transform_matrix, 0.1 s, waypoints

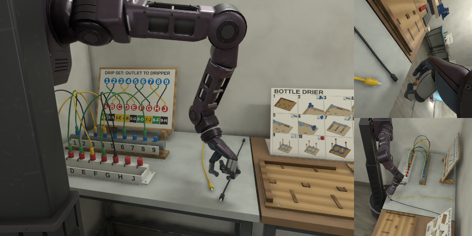R 78 -486 69, -34 23 -91, -40 -91 -8, 12, tips 15 22 91, 14 57 92, 5 37 62, -8 34 55, -18 33 50. Base. Camera -514 -352 420, 96 -1 -27, -1 -100 -1
matrix: 0.849 -0.404 -0.341 0.078 -0.340 -0.911 0.232 -0.486 -0.404 -0.081 -0.911 0.069; gripper: 0.012; thumb: 0.015 0.022 0.091; index: 0.014 0.057 0.092; middle: 0.005 0.037 0.062; ring: -0.008 0.034 0.055; little: -0.018 0.033 0.050
base: 0.000 0.000 0.000

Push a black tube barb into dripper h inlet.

matrix: 0.763 -0.421 -0.491 0.073 -0.356 -0.907 0.224 -0.489 -0.540 0.004 -0.842 0.046; middle: 0.005 0.037 0.063; ring: -0.008 0.034 0.054
base: 0.000 0.000 -0.001
